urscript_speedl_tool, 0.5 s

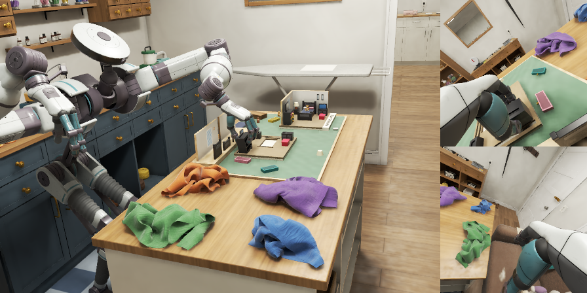R -454 371 1138, 1 100 0, 68 -1 -73, 119, tips 21 -14 152, 30 130 154, 6 130 155. L 55 591 1706, 11 99 1, -92 9 39, 31, tips 21 -33 153, 33 -85 154, 9 -84 154. Base. Camera 670, -2 34 94, 100 7 0

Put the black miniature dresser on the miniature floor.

speedl(in_tool([0.000, 0.000, 0.000, 0.00, 0.00, 0.00]), a=5) # right
rq_move(0) # right
set_thumb([0.000, 0.000, 0.000]) # right
set_index([0.000, 0.000, 0.000]) # right
set_middle([0.000, 0.000, 0.000]) # right
speedl(in_tool([-0.007, -0.012, 0.010, -0.15, 0.08, -0.01]), a=5) # left
rq_move(221) # left
set_thumb([0.000, 0.000, 0.000]) # left
set_index([0.000, 0.000, 0.000]) # left
set_middle([-0.001, 0.002, -0.001]) # left
set_base([0.000, 0.000, 0.000])
